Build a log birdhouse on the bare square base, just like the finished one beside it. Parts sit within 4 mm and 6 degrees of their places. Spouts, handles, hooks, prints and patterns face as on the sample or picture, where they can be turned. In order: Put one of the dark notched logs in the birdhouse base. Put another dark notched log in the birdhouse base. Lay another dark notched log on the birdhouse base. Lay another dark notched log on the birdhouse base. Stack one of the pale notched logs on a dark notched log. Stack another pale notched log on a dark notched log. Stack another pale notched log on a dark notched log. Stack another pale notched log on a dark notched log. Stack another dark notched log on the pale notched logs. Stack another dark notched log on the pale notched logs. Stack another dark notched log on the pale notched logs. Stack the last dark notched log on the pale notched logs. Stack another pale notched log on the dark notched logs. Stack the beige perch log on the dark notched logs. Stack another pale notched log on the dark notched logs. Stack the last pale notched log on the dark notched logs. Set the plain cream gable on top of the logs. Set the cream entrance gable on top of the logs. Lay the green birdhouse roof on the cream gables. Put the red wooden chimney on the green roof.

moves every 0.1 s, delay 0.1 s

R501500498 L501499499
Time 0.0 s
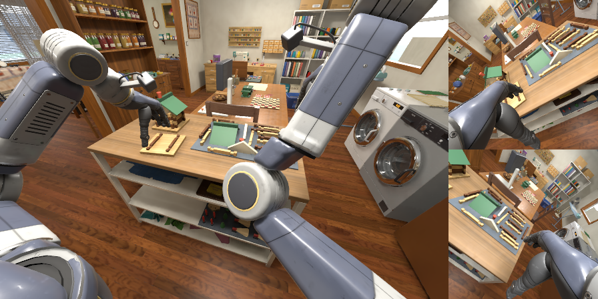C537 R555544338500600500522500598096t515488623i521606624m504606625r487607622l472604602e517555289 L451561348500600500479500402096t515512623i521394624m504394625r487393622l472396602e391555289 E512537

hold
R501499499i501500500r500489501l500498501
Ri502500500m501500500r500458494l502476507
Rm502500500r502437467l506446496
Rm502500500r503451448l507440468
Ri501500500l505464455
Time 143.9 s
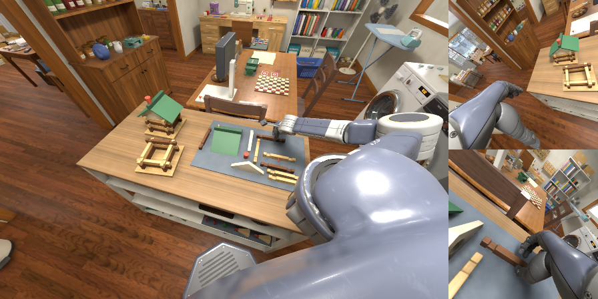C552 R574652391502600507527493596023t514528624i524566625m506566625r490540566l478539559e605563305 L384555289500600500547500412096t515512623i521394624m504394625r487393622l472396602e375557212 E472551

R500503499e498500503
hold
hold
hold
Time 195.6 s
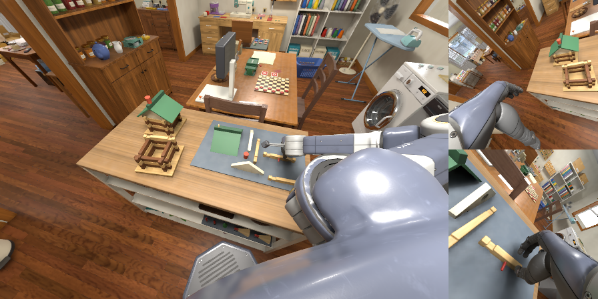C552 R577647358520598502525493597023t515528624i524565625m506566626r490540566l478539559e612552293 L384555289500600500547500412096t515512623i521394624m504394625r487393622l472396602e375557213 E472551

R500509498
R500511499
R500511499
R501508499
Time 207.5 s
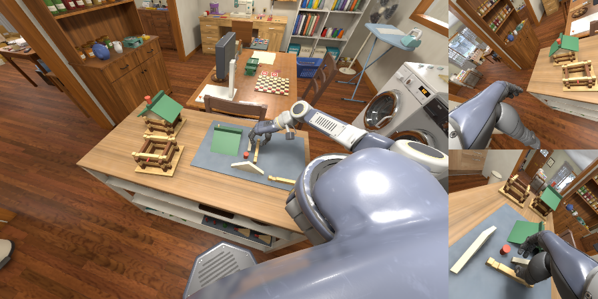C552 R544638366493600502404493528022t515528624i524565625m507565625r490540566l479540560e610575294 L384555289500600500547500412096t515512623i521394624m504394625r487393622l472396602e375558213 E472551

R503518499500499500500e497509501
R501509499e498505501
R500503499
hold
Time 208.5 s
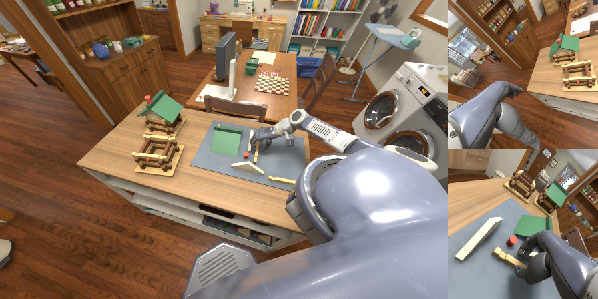C552 R547647366493600501404493527022t515528624i524565625m507565625r490540566l479540560e609579294 L384555289500600500547500412096t515512623i521394624m504394625r487393622l472396602e375558213 E472551

hold
hold
R499502499
R499506500
R499509500501500499500
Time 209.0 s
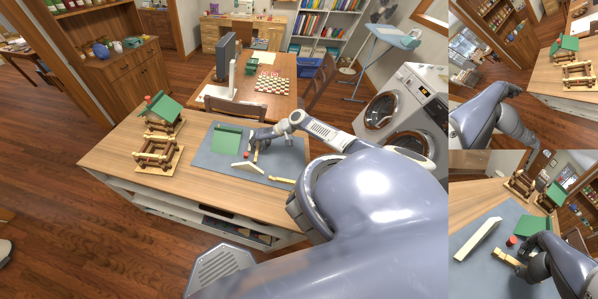C552 R546647366493600501404493527022t515528624i524565625m507565625r490540566l479540560e608580295 L384555289500600500547500412096t515512623i521394624m504394625r487393622l472396602e375558213 E472551

R500511500
R500510499
R500508499
R500506499
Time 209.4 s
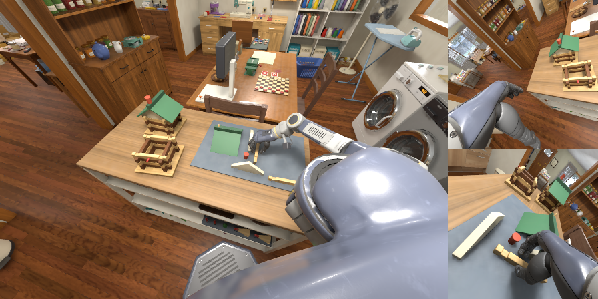C552 R546652367494600502404493526022t515528624i524565625m507565625r490540566l479540560e607582295 L384555289500600500547500412096t515512623i521394624m504394625r487393622l472396602e375558213 E472551

R500503499
R500501499
hold
hold
hold
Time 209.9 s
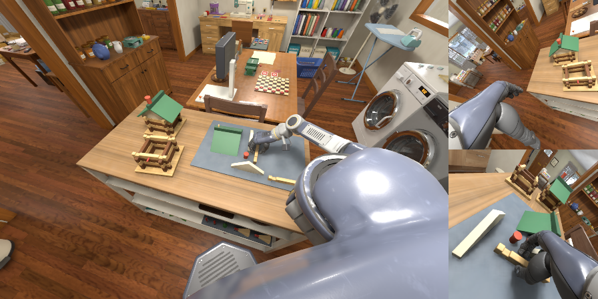C552 R546654367494600502404494526022t515528624i524565625m507565625r490540566l479540560e607584295 L384555289500600500547500412096t515512623i521394624m504394625r487393622l472396602e375558213 E472551

Rt500505500i500497500m500495500
hold
Ri500496500m500495500
Rt500504500i500496500m500495500
Rt500499500m499500500
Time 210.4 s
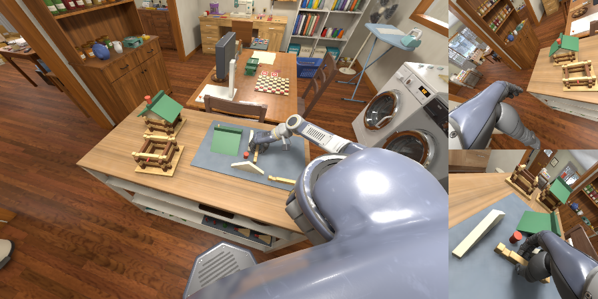C552 R546653367494600502404493527014t515532624i524561625m507561626r490540566l479540560e607584295 L384555289500600500547500412096t515512623i521394624m504394625r487393622l472396602e375558213 E472551

hold
Rt500507498m500496498
Rt501514496i499497499m500493497r500500497l500500497
Rt502518495i498494498m500491497
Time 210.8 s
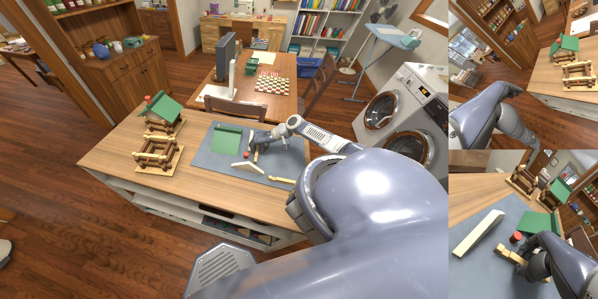C552 R546653367494600502404494527013t515532624i524560625m506560625r490540566l479540559e607584295 L384555289500600500547500412096t515512623i521394624m504394625r487393622l472396602e375558213 E472551

Rt501516495r500500497
R501496499r500500497l501501498
R501490499l501501498
R500480499r500500497l501501498e504487501
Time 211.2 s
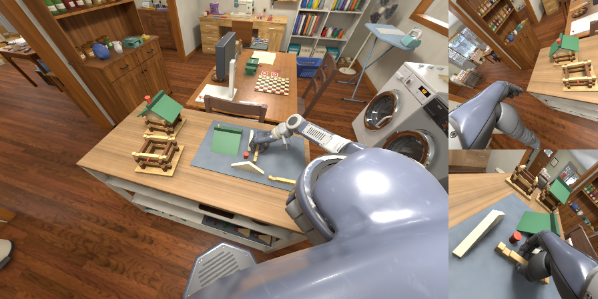C552 R546652367494600502404494527011t515534624i523560625m507559626r490540561l479540556e607584295 L384555289500600500547500412096t515512623i521394624m504394625r487393622l472396602e375558213 E472551

R498467499r500500497l500500498e506479501
R496458498e506476502
R491455498r500501498l500500498e504476504
R485457497500499500500e502476506
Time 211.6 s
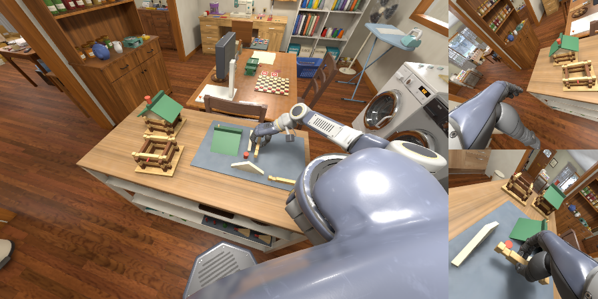C552 R545638366494600502404494527011t515534624i523560625m507559626r490540559l479540553e609575295 L384555289500600500547500412096t515512623i521394624m504394625r487393622l472396602e375557213 E472551

R479461496e499478509
R473468496500499500500t501514495m499491496r500501499l500501499e495480514
R467475496500498500500e493482516
R461482495e490486519
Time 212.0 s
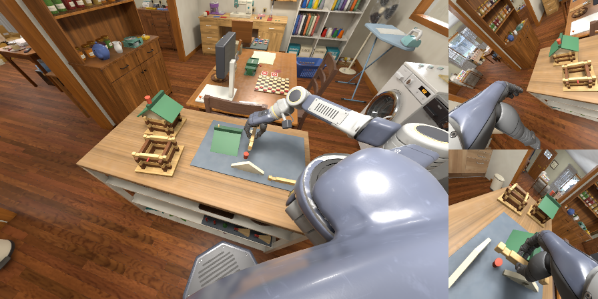C552 R536623366494600502403494525011t516534624i523560625m507559626r490541557l479541552e609565298 L384555289500600500547500412096t515512623i521394624m504394625r487393622l472396602e375557213 E472551

R456489494500499500500r499501499e486489523
R452494493500498500500e481490528
R449497493e478491529
R448499492500498500500e474493530
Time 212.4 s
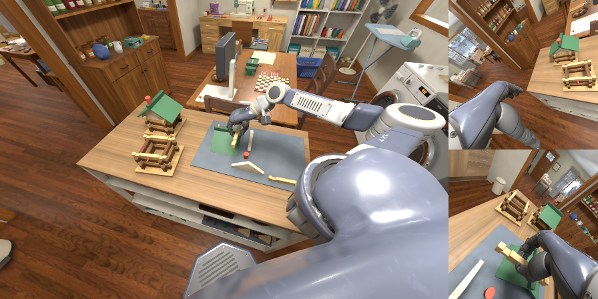C552 R514618363494600502403494522011t516533624i523560625m506559625r490542556l478542551e603560308 L384555289500600500547500412096t515512623i521394624m504394625r487393622l472396602e375558213 E472551

R448499492e469492531
R448500493500499501500e467490529
R449499493501498501500
R449499493
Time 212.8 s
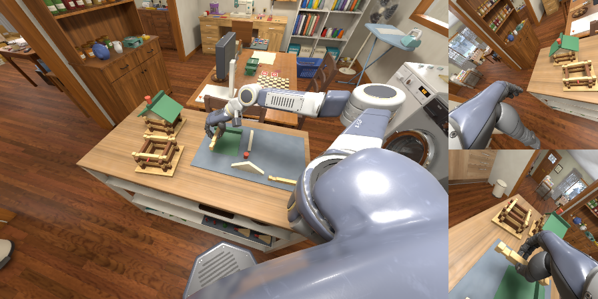C552 R494618361494600501402494520011t516533624i523560625m506559625r490542556l478542551e590555322 L384555288500600500547500412096t515512623i521394624m504394625r487393622l472396602e375558213 E472551

R449499493500499500500e458494524
R448499493500498500500e454494522
R448499493e454495518
R449500493501499500500e451498515
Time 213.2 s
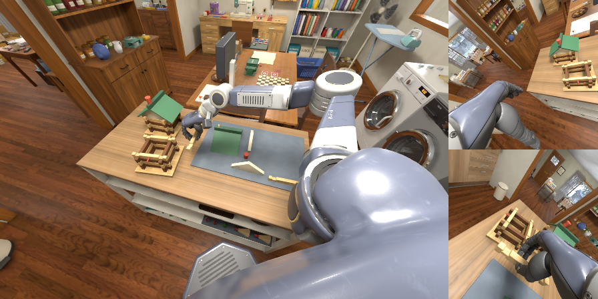C552 R468618358495600501402495517011t516533624i523560625m506559625r490542556l478542551e572553332 L384555288500600500547500412096t515512623i521394624m504394625r487393622l472396602e375558213 E472551

R449499493501498500500e453500511
R451499493t500514496r500501499e453504508
R455500493e456503504
R463503494e462506502
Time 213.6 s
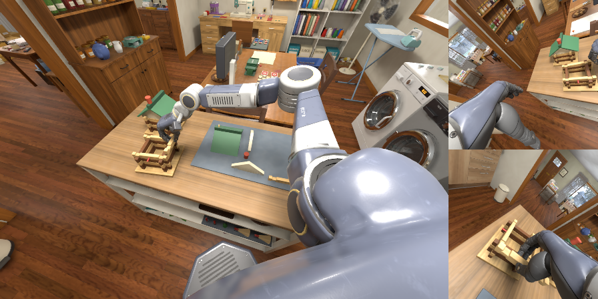C552 R445618356495600501401495515011t516533624i523560625m506559625r490543556l478542551e551552338 L384555288500600500547500412096t515512623i521394624m504394625r487393622l472396602e376557213 E472551

R475508496e474507500
R487511497e484509500
R496510499e494509500
R501506500e498504500
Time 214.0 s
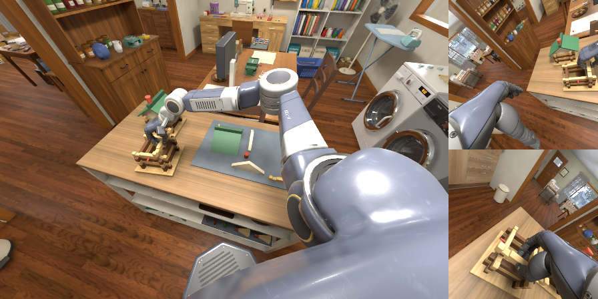C552 R435622354495600501401495515011t515533624i523560625m506559625r490543556l478542551e539555338 L385555288500600500547500412096t515512623i521394624m504394625r487393622l472396602e376558213 E472551

hold
hold
hold
hold
hold
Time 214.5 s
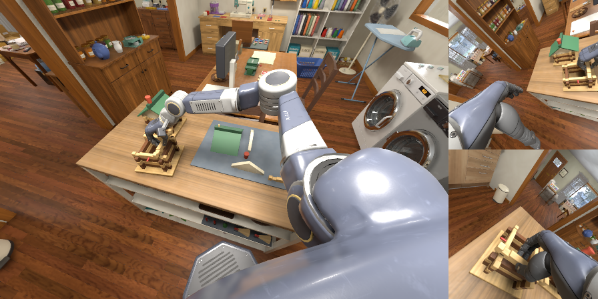C552 R435623354495600502401494515011t515533624i523560625m506559625r490543556l478542551e539555338 L384555288500600500547500412096t515512623i521394624m504394625r487393622l472396602e376557213 E472551

hold
R502500500
hold
hold
R502499499
Rt499514496i500494498
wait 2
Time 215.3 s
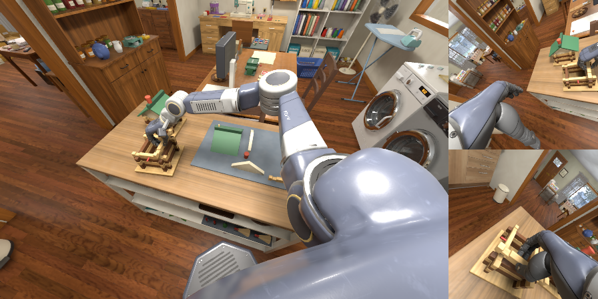C552 R435623354495600502401495515011t515533624i523560625m506559625r490543556l478542551e539555338 L384555288500600500547500412096t515512623i521394624m504394625r487393622l472396602e376557213 E472551

hold
hold
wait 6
R501502500500498500500
R501506500501497500500
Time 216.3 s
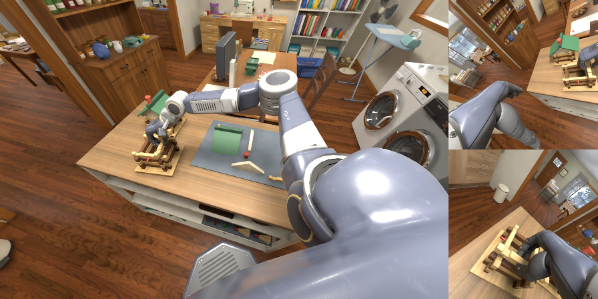C552 R435623354495600502401495515011t515533625i524560625m506559625r490543556l478542551e539555338 L384555288500600500547500412096t515512623i521394624m504394625r487393622l472396602e376557213 E472551

R501509500
R501510500501499500500
R501509499
R501507499
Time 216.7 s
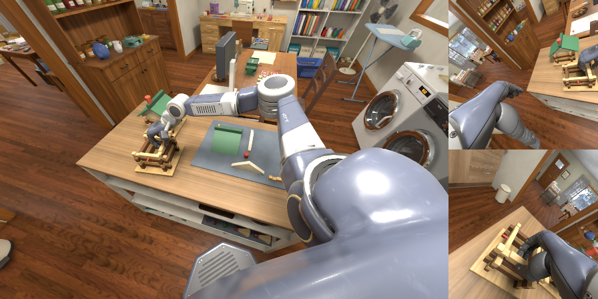C552 R435627355495600503401495512011t515533625i524560625m506559625r490543556l478542551e539558338 L384555288500600500547500412096t515512623i521394624m504394625r487393622l472396602e376557213 E472551

R501505499
R501503499t501515495i499495498
R501502499
hold
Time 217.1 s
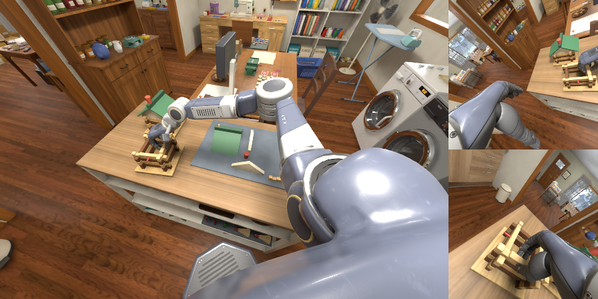C552 R435629355495600503401495512011t515533624i524560625m506559625r490543556l478542551e538560338 L384555288500600500547500412096t515512623i521394624m504394625r487393622l472396602e376557213 E472551

hold
Rt500511497i499496499m499493497
Rt500504499i500499500m500498499
Rt500499500i500501500m500501500
Rt500498500i500502500m500502500
Rt500497500i500503500m500503500
Rt500496500i500504500m500504500
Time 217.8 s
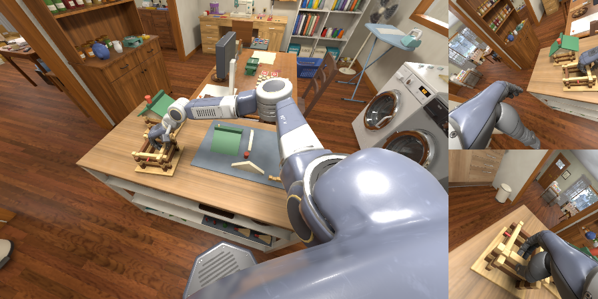C552 R435630355495600503401495512016t515531625i524562625m506561626r490543556l478542551e538560338 L384555288500600500547500412096t515512623i521394624m504394625r487393622l472396602e376557213 E472551

Ri500502500m500505500r500499501l500499501
Ri500501500m500503500r500499502l500498504
R501498499i500501500r500498506l500499503
R501493499r500499504l501498503
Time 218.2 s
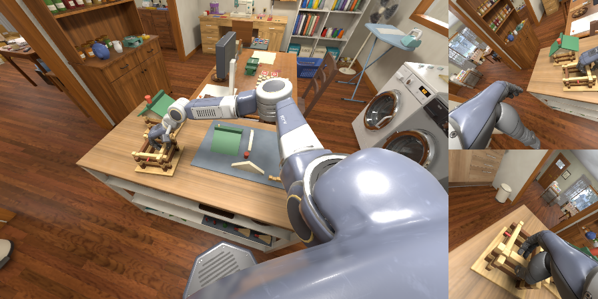C552 R435630355495600503401495512022t515528625i524564625m506566626r490542557l478540553e538560338 L384555288500600500547500412096t515512623i521394624m504394625r487393622l472396602e376557213 E472551

R503488499l501499504e500493501
R511487498r500500502l501499504e508491501
R521489496500499500500l500501503
R534493493499496500500r500500502l500500502
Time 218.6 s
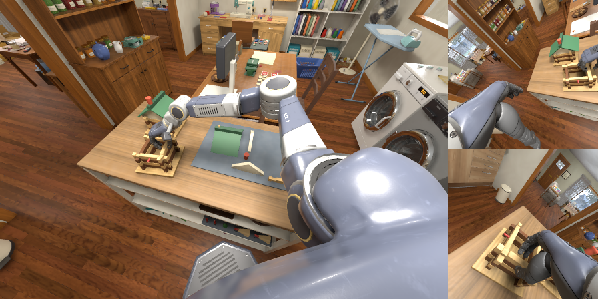C552 R438627354495600503401495512023t515527625i524565625m506566626r490541562l479539558e540559338 L384556288500600500547500412096t515512623i521394624m504394625r487393622l472396602e376558213 E472551

R545497491499493500500r500500502e541501498 Le501500501
R551499491500489500500r500500502
R553499490500486500500r500500502
R552499490499484500500
